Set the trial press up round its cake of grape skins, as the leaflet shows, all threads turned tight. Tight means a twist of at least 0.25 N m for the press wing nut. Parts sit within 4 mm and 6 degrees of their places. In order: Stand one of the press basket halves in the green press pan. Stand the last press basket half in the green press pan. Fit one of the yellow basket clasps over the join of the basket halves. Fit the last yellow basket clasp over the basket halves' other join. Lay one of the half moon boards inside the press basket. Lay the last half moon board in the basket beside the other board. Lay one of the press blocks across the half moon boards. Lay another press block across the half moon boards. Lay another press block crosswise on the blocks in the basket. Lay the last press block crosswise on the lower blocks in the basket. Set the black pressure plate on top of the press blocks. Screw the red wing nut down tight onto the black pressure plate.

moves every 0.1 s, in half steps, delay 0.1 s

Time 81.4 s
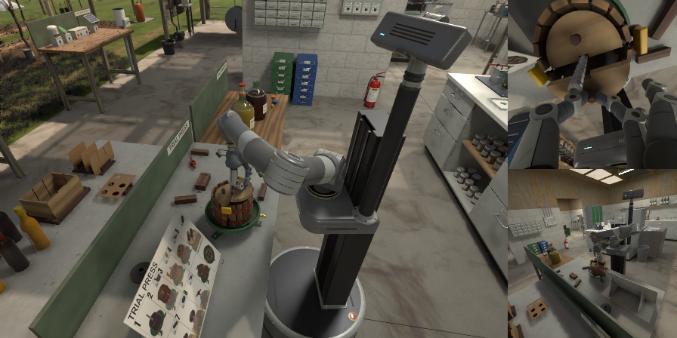C537 R491696483518598489553500585009t500481675i530595676m500514677r470595676e521617402

R500500500t500511496i500499500m500483492r500499500
Rt500506498m500490496
R494504500502498501500
R486516503506496502500
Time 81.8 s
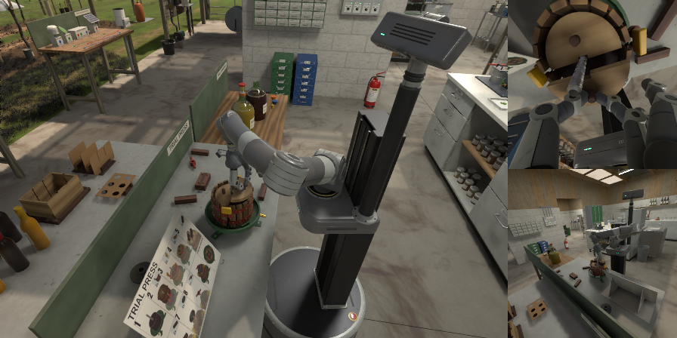C537 R490696483518598489553500585010t500481675i530594677m500514677r470593676e521617402

R484528502506496502500r500501500
R491534501
R497534501t500508497i500501500m500486494
R499532502t500510496m500484493
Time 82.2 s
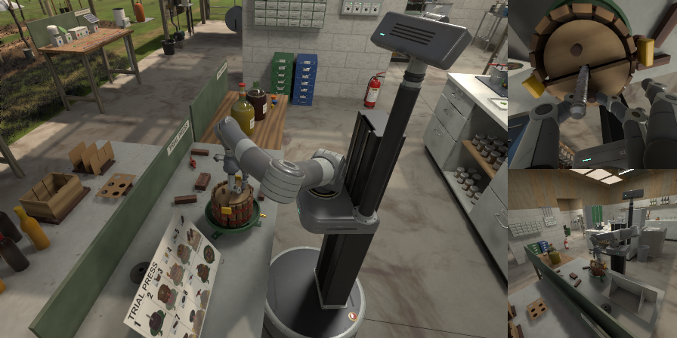C537 R488702483517598492551498586010t500481675i530594676m500514677r470595676e519623400

R498524499t500512495m500481491
Rt500514494m500479490
Rt500512495i500499500m500481491
Rt500506498i500498500m500489496r500499501
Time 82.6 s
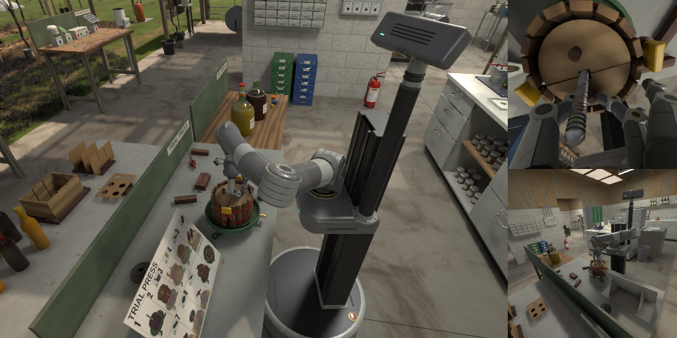C537 R488706483517598492551498586010t500481675i530595676m500514677r470594676e517626400

Ri500499500r500499500
Rt500503499i500501500m500494498
Rt500501500m500499500r500501500
Rt500499500m500501500
R500498500t500498500m500502500
R500488500t500496499m500503499
R500472500t500493500i500508496m500508500r500508496
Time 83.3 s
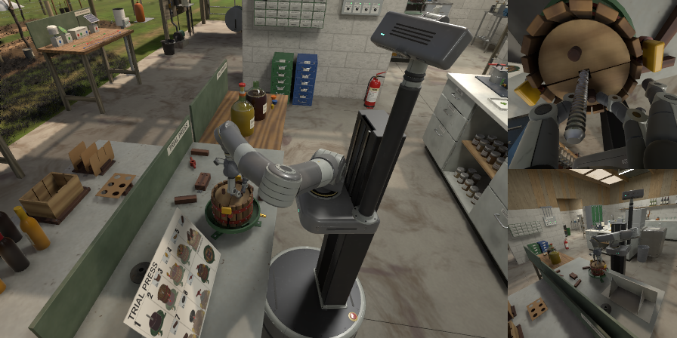C537 R488706483517598492551498586014t500479676i530595677m500516678r470595677e517626399

R502456501501496507500i500517491m500508500r500515491
R503446499504490521500i500520488m500506501r500517490
R505438498506482533500i500516489r500516489e566474470
R503430497510476540500i500513490m500502500r500515489
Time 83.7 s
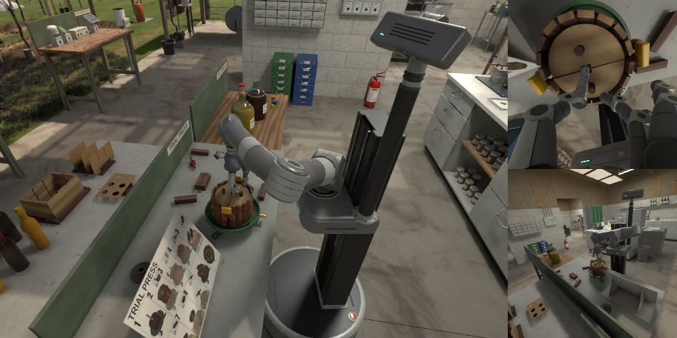C537 R487697483510599494548500588028t500473676i530610669m500524677r470608669e523620398

R496426500511472541500t500499500i500509492m500501500r500511491
R489424500513468533500i500506495m500501500
R475438503511470522500r500503497
R459462505509474515500i500502499
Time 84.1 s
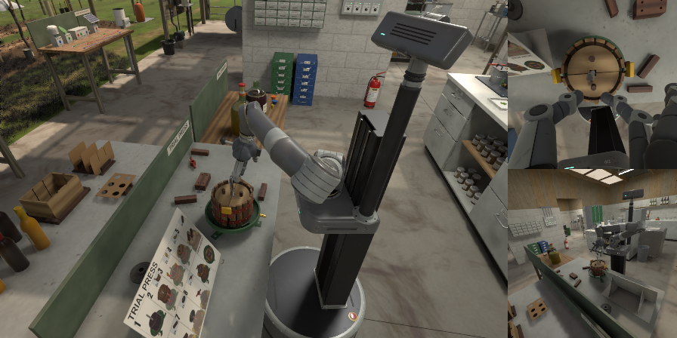C537 R486681483481598501528504596030t500472676i530623658m500525678r470623658e540614393

R446496511508474507500
R440528515507470503500
R448556518505466498500
R465576516503464493500
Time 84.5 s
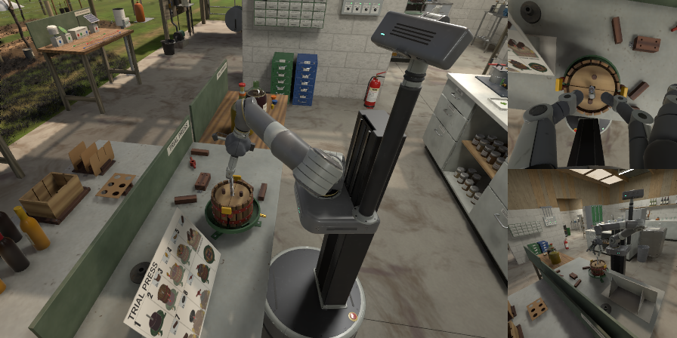C537 R475679485474597502506500600031t500472676i530625657m500526678r470624657e539610396

R485574511501470492500e456490534
R500554506500478496500e472494521
R506532502498486499500e485498511
R504514500e494500504
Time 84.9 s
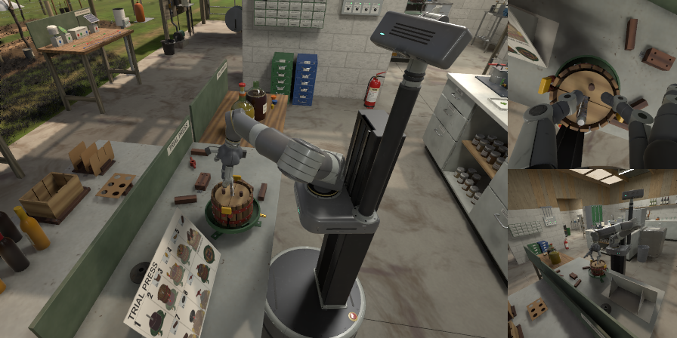C537 R471693487479598497483499599031t500472676i530625657m500526678r470624657e530607403

hold
hold
hold
R497514501501500498500
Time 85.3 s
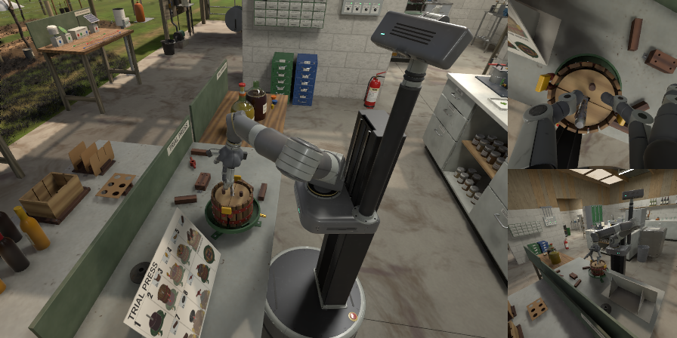C537 R471695487479598496480500598031t500472676i530625657m500526678r470624657e529607404

R496530500
R492538499
R492538499
R494534500
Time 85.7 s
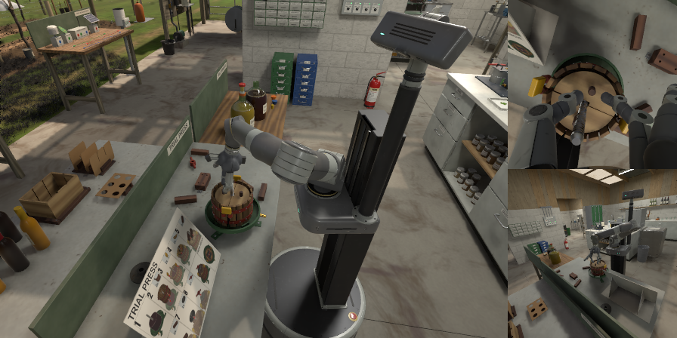C537 R470702487480598496480500598031t500472676i530625657m500526678r470624657e526609404

R496528500
R498514499
R500504500
hold
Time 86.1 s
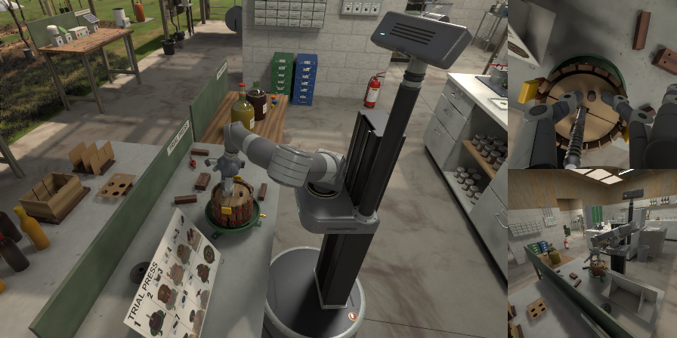C537 R469706487480598496480500598031t500472676i530625657m500526678r470624657e523612404

hold
Rt500504500m500497500
Rt500512500m500489500
Rt500506500m500496500
Rt500507498i500499501m500490497r500498502
Rt500516494i500495504m500477490r500495504
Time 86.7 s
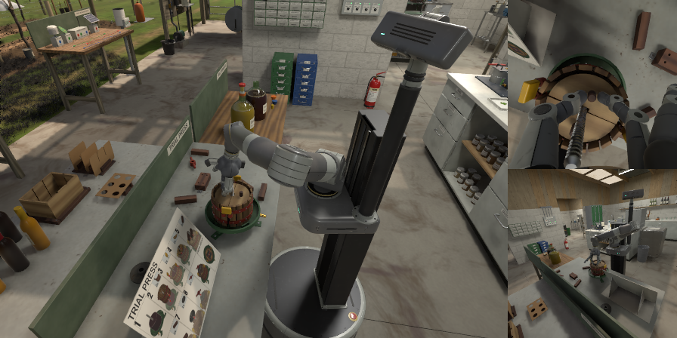C537 R469706487480598496480500598017t500479676i530625657m500519678r470624657e523612404

Rt500524489i500492507m500466482r500493506
Rt500520491i500492506m500472486r500492506
R500498500t500520491i500492506m500471486r500492506
R500496500t500520491i500492506m500470485r500492506
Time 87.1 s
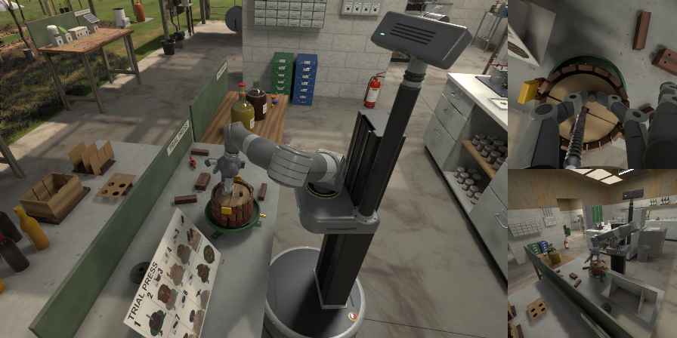C537 R469707487480598496480500598009t500482675i530616664m500514676r470616663e523612403

Rt500521491i500492505r500492505
Ri500492505m500470484r500492505
Rt500521490i500494504r500492505
Ri500493504m500469484r500492505
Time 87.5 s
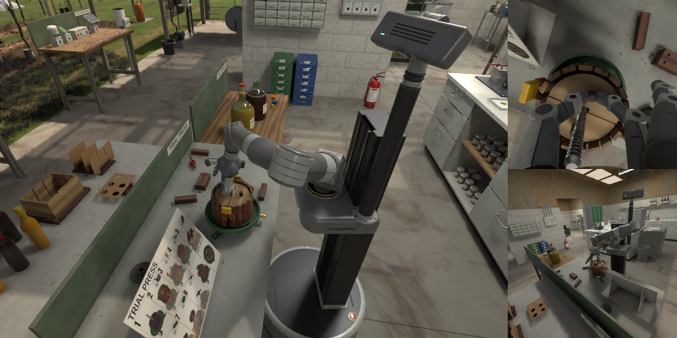C537 R469706487480598496480500598009t500482675i530606671m500514676r470607670e523612403

Ri500495503r500492504
R498500499r500492504
R496502499500498500500
R497502497
